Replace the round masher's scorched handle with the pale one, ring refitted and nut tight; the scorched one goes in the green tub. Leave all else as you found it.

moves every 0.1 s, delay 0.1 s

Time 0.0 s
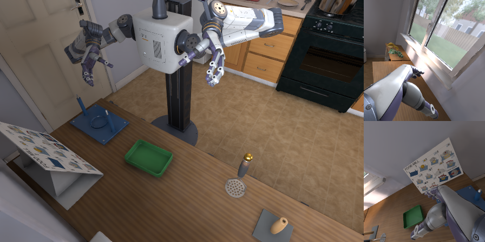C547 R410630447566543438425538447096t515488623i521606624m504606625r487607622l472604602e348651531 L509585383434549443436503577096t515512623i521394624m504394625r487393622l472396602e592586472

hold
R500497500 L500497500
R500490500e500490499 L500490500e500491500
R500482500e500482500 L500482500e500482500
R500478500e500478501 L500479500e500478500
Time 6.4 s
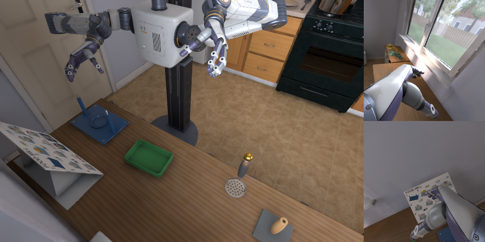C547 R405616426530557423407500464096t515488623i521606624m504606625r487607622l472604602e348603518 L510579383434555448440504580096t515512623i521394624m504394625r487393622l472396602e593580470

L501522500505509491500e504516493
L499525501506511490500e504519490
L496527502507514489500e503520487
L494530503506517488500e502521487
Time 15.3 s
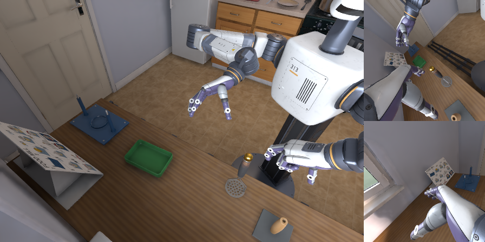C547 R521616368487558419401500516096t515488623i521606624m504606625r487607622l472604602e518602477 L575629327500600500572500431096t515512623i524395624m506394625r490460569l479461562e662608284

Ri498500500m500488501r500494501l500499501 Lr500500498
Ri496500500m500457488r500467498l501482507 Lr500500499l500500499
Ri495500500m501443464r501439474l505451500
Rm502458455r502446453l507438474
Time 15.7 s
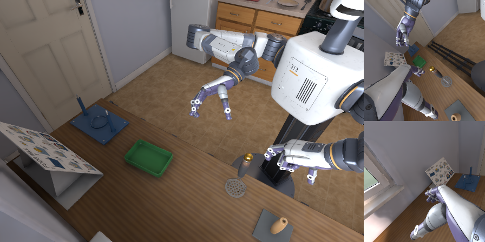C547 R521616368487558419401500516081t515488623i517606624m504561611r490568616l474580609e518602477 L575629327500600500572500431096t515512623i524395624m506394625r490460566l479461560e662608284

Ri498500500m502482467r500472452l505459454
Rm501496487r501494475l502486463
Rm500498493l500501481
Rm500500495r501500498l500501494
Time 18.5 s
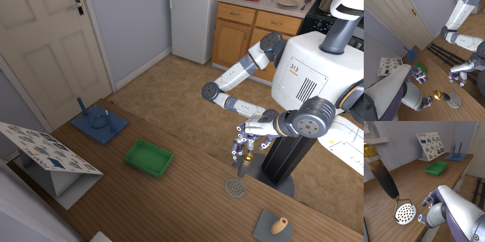C547 R563693373486574434402500520011t515528624i515565626m506544575r490540566l479539559e543671461 L557632353500600500566500425042t515481624i524425625m506424625r490459566l479461560e633607285

R499512485 L501500497500537500500
R498512486 L500500500500548500500e469507508
R497512487 L499500501500552500500
R498511488 L499500501500552500500
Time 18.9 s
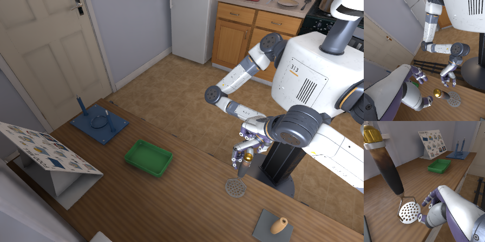C547 R562699367487574435402500520011t515528624i515565626m506544575r490540566l479539559e546674459 L557632352499600500508500400042t515482624i524425625m506424625r490459566l479461560e622610289

R499509490e507505496 L500500500500551499500
R499508492e509507499 L500500500499551499500e458498521
R499507493e509508500 L500501501499551500500e464484521
R499506494e508506499 L500500501499551500500e471468521
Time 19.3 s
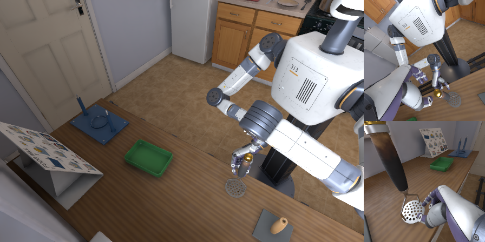C547 R562703363486574435402500520011t515528624i515565626m506544575r490540566l479539559e549677458 L557632352500600501437500423042t515482624i524425625m506424625r490459566l479461560e605609298

R500505495 L500499500499549500500e478455521
R499505495 L500504500499545500500e484453521
R499506494 L500517500499533500500e489473515
R499506494 L500527500500524500500e492489510
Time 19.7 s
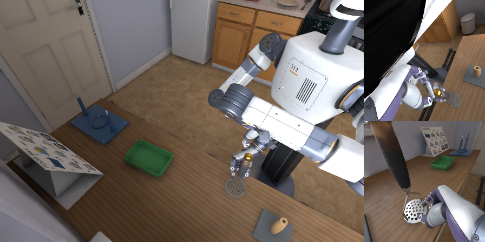C547 R561705360487574434402500520011t515528624i515565626m506544575r490540566l479539559e551678457 L557635352500600500403500475042t515482624i524425625m506424625r490459566l479461560e598593305

R499507494 L500529499500520500500e494491508
R499506494 L500525499500519500500e494488509
R499506494 L500522501500519500500e493486511
R499506495 L500518501500519500500e494485512
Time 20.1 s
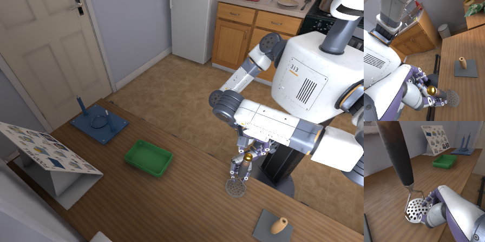C547 R561708358487574434402500520011t515528624i515565626m506544575r490540566l479539559e551678455 L557647352500600500400500504042t515482624i524425625m506424625r490459566l479461560e595588309

R499507495 L500514500500520500500e494488511
R499505495 L500510500500516500500e496496506
R500503497 L500505500500509501500
hold
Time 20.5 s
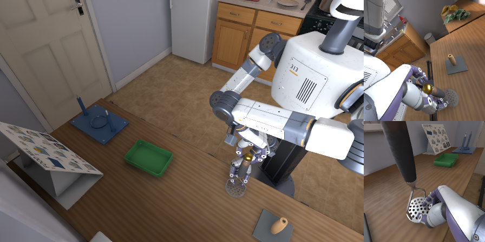C547 R560710356487574434402500520011t515528624i515565626m506544575r490540566l479539559e552678454 L557651352500600500404500527042t515482624i524425625m506424625r490459566l479461560e593586313

hold
hold
R500501500
R500503500
R500505500
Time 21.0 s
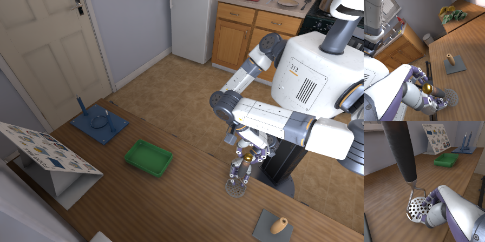C547 R560710356487574434402500520011t515528624i515565626m506544575r490540566l479539559e552679454 L557651352500600500404500527042t515482624i524425625m506424625r490459566l479461560e593586312

R500506500
R500507500t499500500
R500508500t498500500i499501500
R500509500501501499500
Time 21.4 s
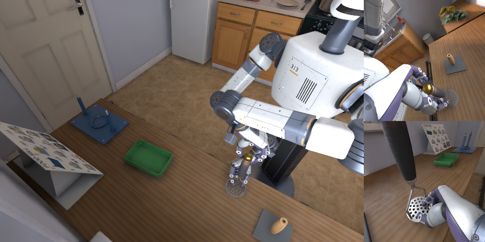C547 R560711356486574434402500520011t517528624i516564625m506544575r490540566l479539559e553679455 L557651352500600500404500527042t515482624i524425625m506424625r490459566l479461560e593586312

Rt497500500
R500509500i499502500
Rt496500500i498502500
hold
Rt495499500
hold
Lt500495500i500505500m500504500
R499510500t495499500 L498501498
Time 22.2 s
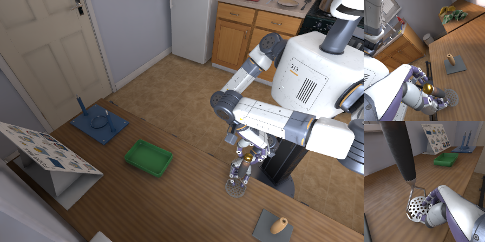C547 R560711356486573433402500521010t517529624i516565625m506544575r490540566l479539559e553679455 L557651352500600500404500527042t515481624i524425625m506425625r490459566l479461560e593586312

L497502497t500495500i500505500m500504500
Rt494498500i498502501 Lt500496500i500505500m500504500
Lt500497500i500505500m500504500
Lt500497500i500505500m500504500
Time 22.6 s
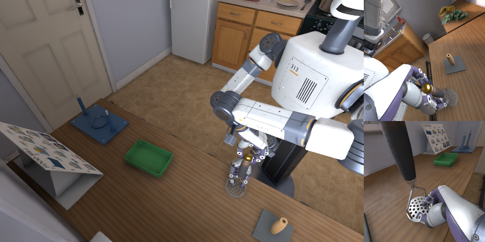C547 R560711356486573433402500521011t516529624i515565625m506543575r490540566l479539559e553679455 L557651352500600500404500527029t515475624i524432625m506430625r490459566l479461560e593586312

Rt494499500 Lt500496500i500505500m500504500
Rt493499500 Li500505500m500504500
Ri497503501 Lt499496500i500501500m500504500
Lt499501500m500505500
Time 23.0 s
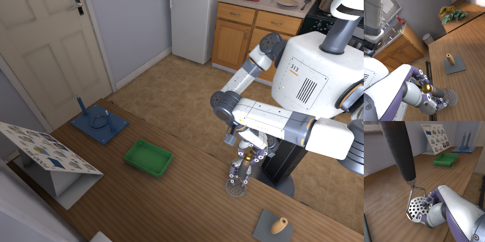C547 R560710356486573433402500521010t516528624i515564626m506543575r490540566l479539559e553679455 L557651352500600500404500527021t515472625i524436626m506435625r490459566l479461560e593586312

Lt500492498i499506498m500503499r500500499l500500499
Rt493499500i498504500 L499501499t502483495i498511497m500506497r500500497l500500497
R500510500 Lt502479493i498512496m500508496l501500497
Lt502481494r500500497
Ri498504500 L499500499500497499500t502481494m500508497r500500497l501499498
Rt492498499 L499500499500489499500l501500498
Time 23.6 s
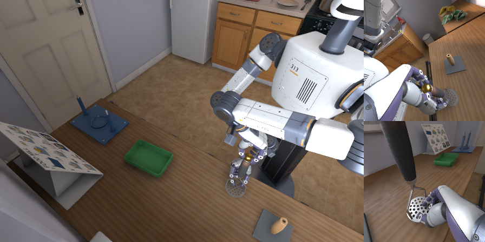C547 R560710356486573433402500521010t516529624i515565625m506544575r490540566l479539559e553679454 L557651352500600500403500526018t516471624i524438625m506437625r490460563l479461557e593586312

L499501499500480500500r500500497l500500498
Rt492497500 L499500499500471500500i498511497l500500498e508500492
Rt497501500i499500500m500500499 L499500499501462500500r500500497l500500498
Rt499509498i501493498m500500497r500500498l500500499 L499500499500453500500e520501482
